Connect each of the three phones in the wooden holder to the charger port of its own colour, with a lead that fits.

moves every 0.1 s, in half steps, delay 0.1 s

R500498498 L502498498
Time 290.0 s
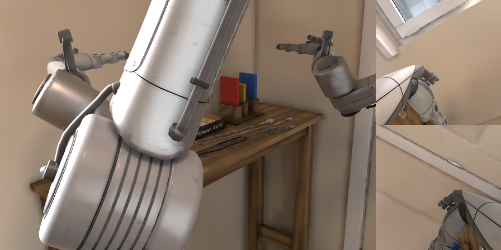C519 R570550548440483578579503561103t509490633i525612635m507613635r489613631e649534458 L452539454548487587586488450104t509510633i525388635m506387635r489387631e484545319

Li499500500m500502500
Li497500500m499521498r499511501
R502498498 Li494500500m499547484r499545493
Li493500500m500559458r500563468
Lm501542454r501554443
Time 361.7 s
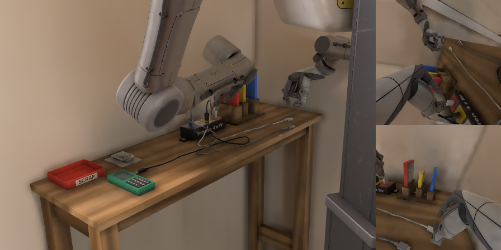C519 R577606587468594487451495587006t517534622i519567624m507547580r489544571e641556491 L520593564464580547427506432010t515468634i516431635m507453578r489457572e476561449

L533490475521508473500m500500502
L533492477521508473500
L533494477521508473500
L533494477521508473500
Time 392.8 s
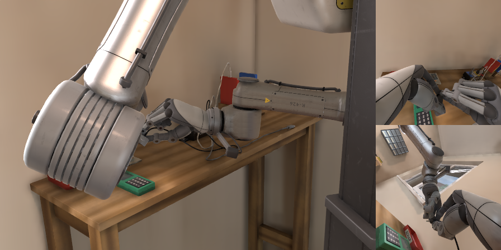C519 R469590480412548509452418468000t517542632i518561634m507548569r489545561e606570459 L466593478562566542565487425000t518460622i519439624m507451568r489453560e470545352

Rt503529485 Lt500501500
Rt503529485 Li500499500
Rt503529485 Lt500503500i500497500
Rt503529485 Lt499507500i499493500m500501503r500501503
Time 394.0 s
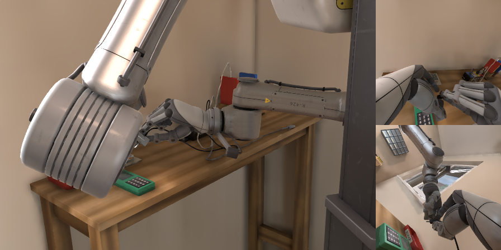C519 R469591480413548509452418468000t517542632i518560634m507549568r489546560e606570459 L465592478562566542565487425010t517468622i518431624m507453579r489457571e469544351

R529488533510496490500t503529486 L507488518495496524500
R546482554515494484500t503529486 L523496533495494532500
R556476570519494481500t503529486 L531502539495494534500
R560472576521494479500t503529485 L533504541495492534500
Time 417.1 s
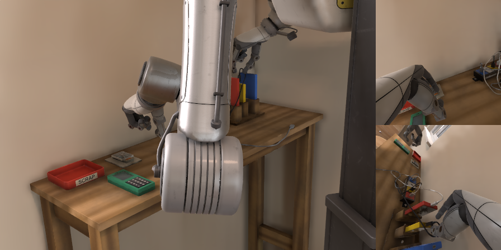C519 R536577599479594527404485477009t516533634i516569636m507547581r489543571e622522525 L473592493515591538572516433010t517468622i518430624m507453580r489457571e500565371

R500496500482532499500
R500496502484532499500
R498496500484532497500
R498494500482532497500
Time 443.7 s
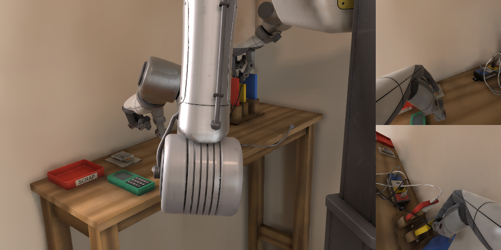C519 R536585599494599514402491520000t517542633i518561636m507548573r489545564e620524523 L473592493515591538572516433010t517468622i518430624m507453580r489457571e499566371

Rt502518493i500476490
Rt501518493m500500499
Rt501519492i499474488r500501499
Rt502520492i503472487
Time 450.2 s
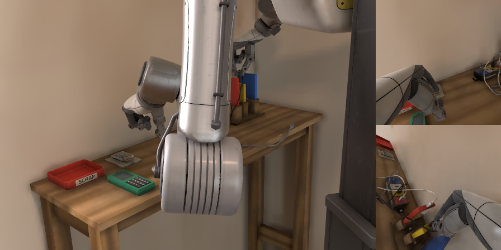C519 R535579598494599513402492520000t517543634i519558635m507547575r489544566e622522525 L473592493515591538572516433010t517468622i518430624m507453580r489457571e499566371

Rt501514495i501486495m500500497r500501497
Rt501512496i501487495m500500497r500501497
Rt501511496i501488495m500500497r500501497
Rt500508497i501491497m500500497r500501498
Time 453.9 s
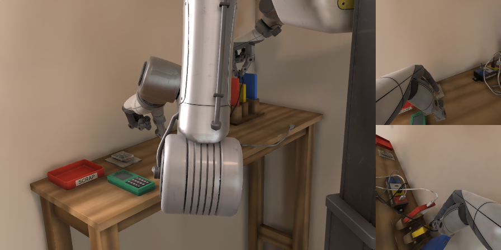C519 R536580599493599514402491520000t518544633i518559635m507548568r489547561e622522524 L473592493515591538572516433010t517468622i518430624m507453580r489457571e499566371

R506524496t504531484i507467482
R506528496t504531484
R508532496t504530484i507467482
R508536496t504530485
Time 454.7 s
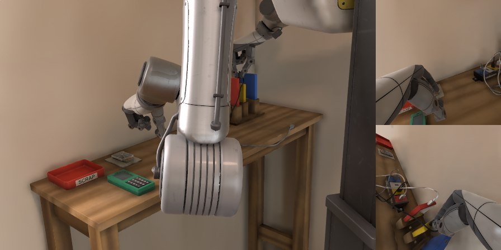C519 R536581599493599515402490520000t518545633i517559635m507548568r489547561e622523524 L473592493515591538572516433010t517468622i518430624m507453580r489457571e499566372

Rt504530485
R506530494t503530485
R506534494t504530485
R506536496t504530485
R506538496t504530485
R506540496t504530485
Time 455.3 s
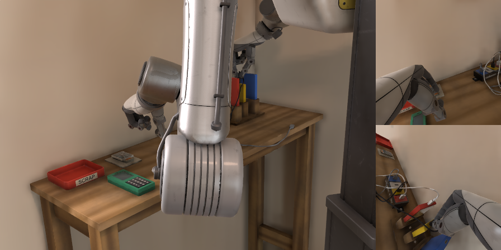C519 R536581599492599515402490520000t518545633i517559635m507548568r489547561e621523524 L473592493515591538572516433010t517468622i518430624m507453580r489457571e499566372

Rt503526488i506471486
Rt502521491i505476489
R506540494t501515494i503481492m500500501r500499501
Rt500510497i502486495m500500503r500499502
R506528496498500498500t500508498i502488496m500500502r500499503 L502498502
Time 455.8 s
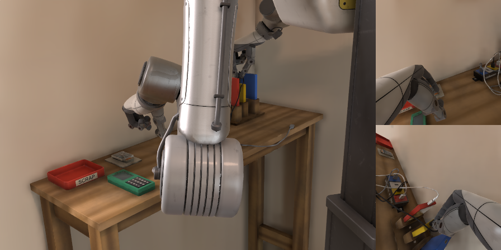C519 R536581599492599515402489519000t518545633i517560635m507548568r489546561e621523524 L473592493515591539572516433010t517468622i518430624m507453580r489457571e499566372

R504510496500500500500t499500499i501496498m500501504r500499505 L502494500
R502500496t498491501i499505500m500499507r500499506 L504490498
R500500496t498489501i499508500m500499505r500499506 L506488494
R502488494t498488501i499509500m500500503r500499505 L508486490
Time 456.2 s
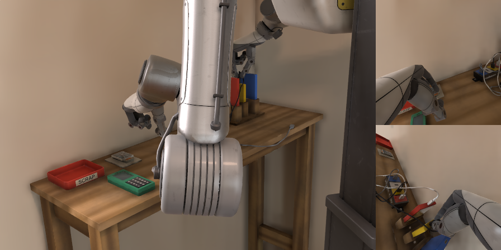C519 R536581599492599515402489519000t517542633i517561635m507548573r489545566e622524524 L473591493515591538572516433010t517468622i518430624m507453580r489457571e499566371

R504466490t499494500m499500502 L510482488
R508446486t500498500i500502500m499500502 L510482488
R515430480m500500502 L508484490
R529432471t500501500i500499500m500500502 L508486492
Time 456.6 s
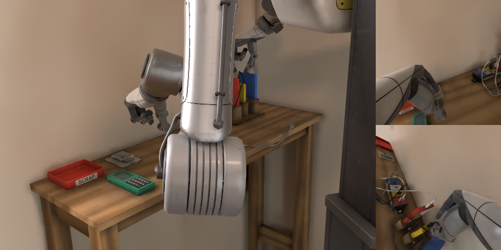C519 R537575597492599515402490519010t516532634i517569635m507548578r489544571e626523524 L475588491515591538572516433010t517468622i518430624m507453580r489457571e501565370

R543454455 L508488494
R548476451 L506490494
R539488461 L504492494
R525494477e532498493 L502496496
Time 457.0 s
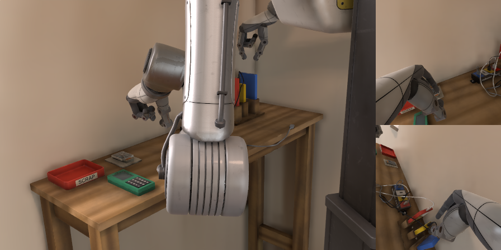C519 R545565590492598516403489520009t516533634i517569635m507548580r489544571e640522523 L476585490515591538572516433010t517468622i518430624m507453580r489457571e501565369

R510498488 L500498498
hold
hold
hold
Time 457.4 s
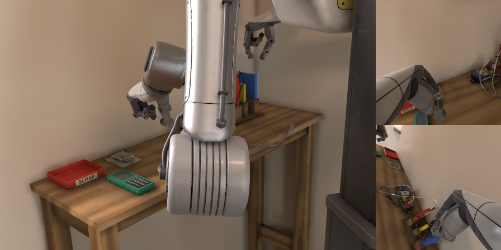C519 R548564587492599515402489519009t516533634i517569635m507548580r489544571e645522522 L477585490515591538572516433010t517468622i518430624m507453580r489457571e501565369

Rt500499501i500502501
Rt498490502i499512502
Rt496475502i499528502
Rt494464499i499537499
Rt495467497i500531497
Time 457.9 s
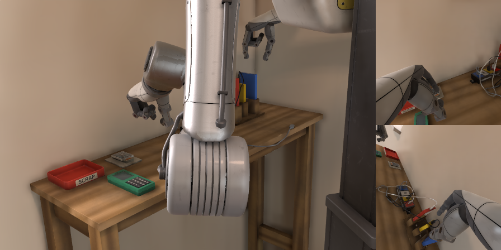C519 R548564587492599515402490519035t513517637i516589638m507548580r489544571e645522522 L477585490515591538572516433010t517468622i518430624m507453580r489457571e501565369

hold
hold
hold
hold
hold
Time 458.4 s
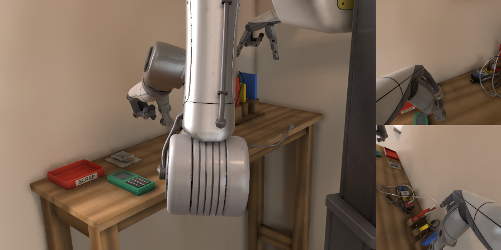C519 R548564587492599515402490519073t509490633i516612634m507548580r489544571e645522522 L477585490515591538572516433010t517468622i518430624m507453580r489457571e501565369

Lt500501502i500497503
Lt498510508i498486509
Lt495525512i498471512
Lt494535509i499464507
Lt495531503i501476502
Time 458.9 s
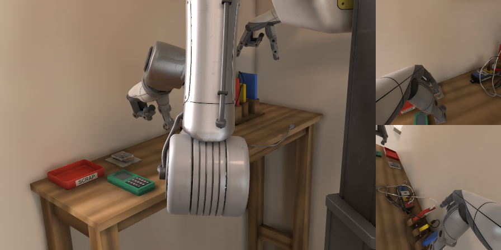C519 R548564587492599515402490519073t509490633i516612634m507548580r489544571e645522522 L477585490515591538572516433037t513484633i516408636m507453580r489457571e501565369

Li501487498
Lt499509498
hold
hold
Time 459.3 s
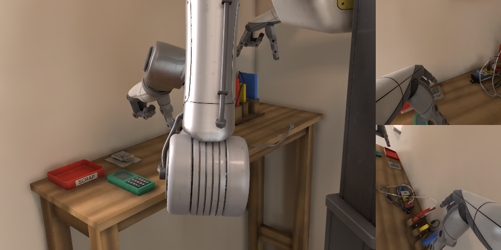C519 R548564587492599515402490519073t509490633i516612634m507548580r489544571e645522522 L477585490515591538572516433072t509509633i517389635m507453580r489457571e501565369

hold
hold
R512514492494504502500t500503500i500494501 L514496504500508502500t501495501i500502501
R526534487488508504500t501507500i500490501 L528492513500516506500t501492501i499505501
R543552479482512503500t501509501i500488501 L541486521500522508500t502490501i500508501
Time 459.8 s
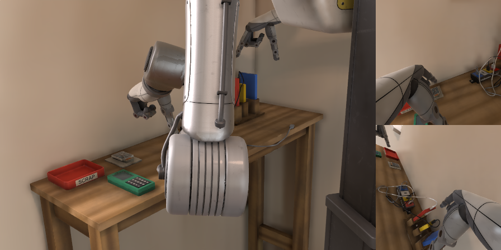C519 R549565586492599513403489521072t509491633i516611634m507548580r489544571e645523521 L478585490516591538570517431072t509509633i517389635m507453580r489457571e501565369

R553566476476514503500t502510500i500490500 L551482526500528508500t502490500i500509500
R557574472474516505500t502510501i500490498 L557482528500534508500t502490500i500510500
R559578470472518505500t502511497i500490494 L559482530500536508500t502490500i500510500e443502534
R557580470476516503500t502511493i500490491 L559480532500534508500t502489500i500510500e443504542
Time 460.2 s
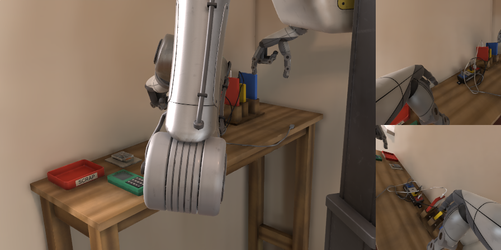C519 R559579581490599498406491532052t511503634i516596635m507548580r489544571e652529515 L488581496517592534554520418054t511496634i517400636m507453580r489457571e494566374

R553582472480512503500t502510491i500490490 L559480532502534508500t502489500i500511500
R547582475488506502500t503509491i501490494 L559484532502536510500t502490500i500511500
R539576479494504500500t502509494i501490497 L561486534504536510500t502491500i500511500
R527560483t502509497i501490500 L561488536508534510500t501492500i500511500
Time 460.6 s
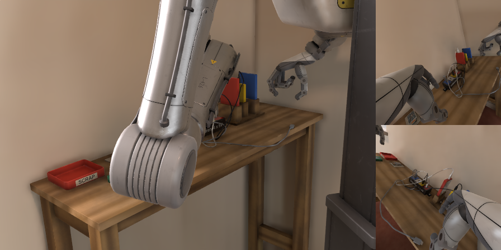C519 R571597575486598484409494542032t514516625i516582624m507548580r489544571e656535508 L501578503518594530529524407034t513483634i516414636m507453580r489457571e483567383

R518542487t501507499i501489500 L559488538510532510500t501493500i500506500
R510520492t501505500i501495500 L557492538512532510500t501493500i500506500
Rt501504500i501495500 L557494540514532510500t500501500i500504499
Rt501505500 L555498540516530511500t500496499i501510498m500500498r500500498
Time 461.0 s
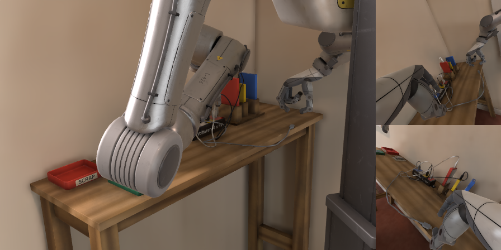C519 R575608572486598483410495543017t516525622i518570624m507548580r489544571e657539505 L514576512517593531504531405020t514474634i517424636m507453580r489457571e477568395

L553500542518530509500t500499500i500502500m499500500r501500500
Rt501505500 L549504542522528509500t500499500m500500501r501500500
Rt500502500 L547506542524526509500t500494499i500503499m500501500r500500499
Rt500505499i500493498m500499499r500500499 L547508542524526509500t500499500i499499500m500500501r499500500
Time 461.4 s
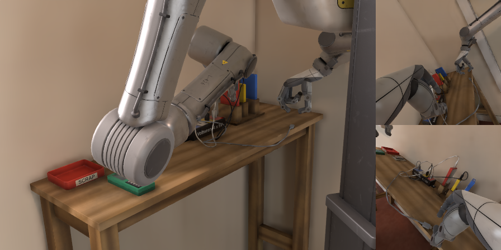C519 R575607572487598483410495543011t516531622i519568624m507548580r489544571e657539505 L525576522517590539480542412016t515473634i517428635m507453580r490457571e474568405

Rt500501500i500499500m500499501r500500501 L547508544524526509500t500497500i500503500m499500500
Rt500503500i500497499m500500501r500500501 L547508544526524509500t500494499i501506499m500500498r500500498
Rt500500501i500503501r500500501 L545510545528522509500t500501500i500498500m500500501r500500501
L545516547530520509500m500500501
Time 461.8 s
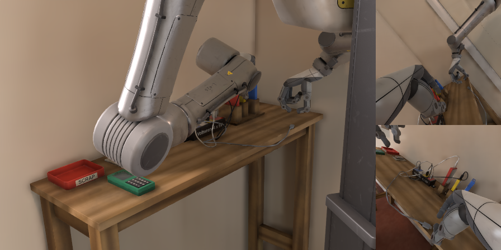C519 R575607572487598483410495543006t517534622i519565623m507547580r489544571e657539505 L536578532518584551461554426010t515469634i517431635m506453579r489457570e473567414

L540520549530518509500
L538524549532514509500
L536526551534510507500t500501501
L534526549534506505500
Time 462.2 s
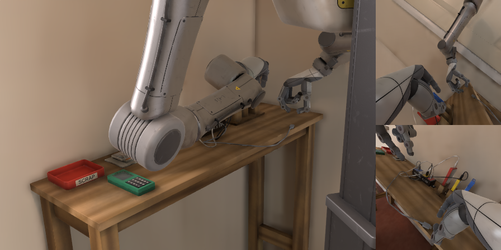C519 R575607572487598483410495543007t517534623i519567624m507547580r489544572e657539505 L545582544520572566447565445015t515471634i517428635m507453580r489457572e479569421

L531526543530504505500
L523522531524504505500
L515514521516502503500
L506506510508500500500
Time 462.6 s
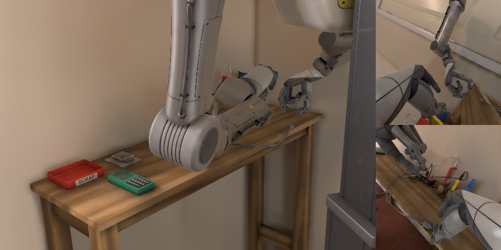C519 R575607572486598483410495543007t517534623i519567624m507547580r489544572e657539505 L552587554520557580442573463015t515472634i517427635m507453580r489457572e495572425

L500500502
hold
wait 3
R496496498 L496498498
hold
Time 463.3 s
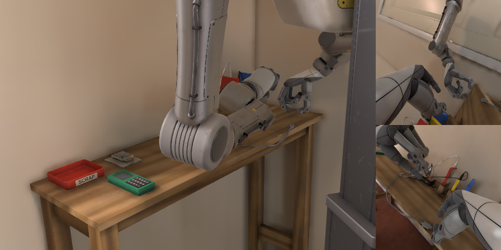C519 R575607572487598483410495543007t517534623i519567624m507547580r489544572e657539505 L553588556520554582442574465015t515472634i517427635m507453580r489457572e498572426

hold
hold
R496510490500498500500
R493526484
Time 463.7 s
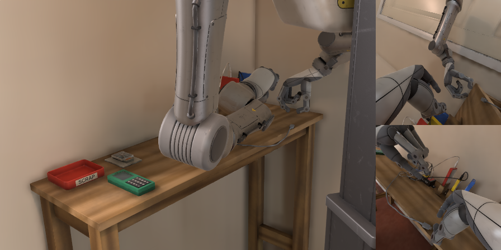C519 R575607572487598483410495543007t517534623i519567624m507547580r489544572e657539505 L552588556520554582442574465015t515472634i517427635m507453580r489457572e498572426

R491536482502498500500
R493540484
R496534490
R498524494
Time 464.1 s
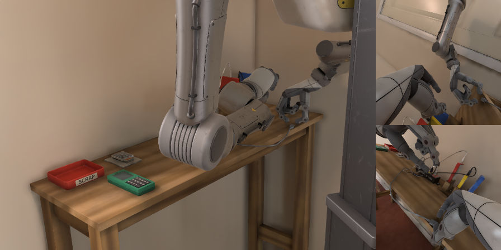C519 R573616569487598483409495541007t517534623i519567624m507547580r489544572e655542503 L552588556520554581442574465015t515472634i517427635m507453580r489457572e498572426

R498512496
hold
Rt500502500i500498500
Rt501505500i500494500
hold
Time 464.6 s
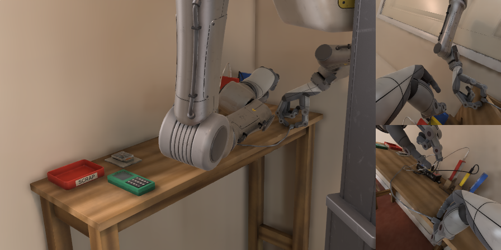C519 R573618569487598484409494541007t517534622i519567624m507547580r489544572e653543502 L552588555520554582442574465015t515472634i517427635m507453580r489457572e498572426

Ri501494500
Rt499500500i500499499
Rt500504499i500496498m500500499r500500499
Rt501507497i501493496m500500496r500500497
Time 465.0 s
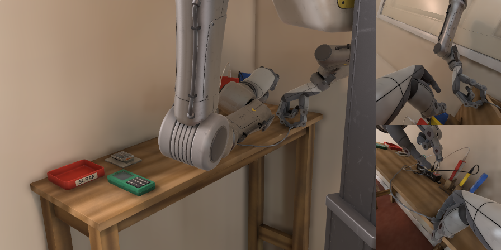C519 R573618569487598484409494541001t517537622i519563624m507547580r489544572e653543502 L552588556520554582442574465015t515472634i517427635m507453580r489457572e498572426

Rt501509497i502490496
Rt501509497m500500497r500500497
Rt500509497m500500497r500500497
Rt501509497i501492496m500500497r500500497
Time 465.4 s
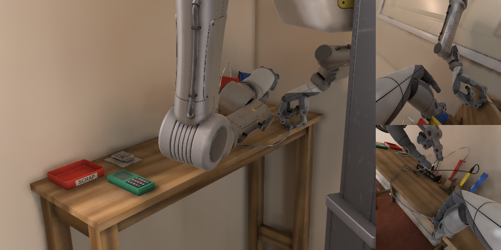C519 R573618569487598484409494541000t518538622i520561623m507547576r489544569e653543502 L552588556520554582442574465015t515472634i517427635m507453580r489457572e498572426

Rt501509497m500500497r500500497
Rt501509497m500500497r500500497
hold
R500498498t500509497m500500497r500501497
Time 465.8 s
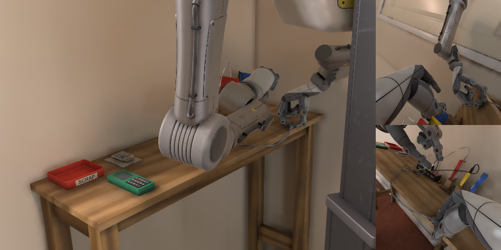C519 R573618569487598484409495541000t518538622i519561623m507547573r489544565e653543502 L552588556520554582442574465015t515472634i517427635m507453580r489457572e498572426

R500496498
R500494498t501507498i501493497m500500497r500501498
R498492498t500505499i500497499m500501498r500501498
R498492498t500504499r499502499
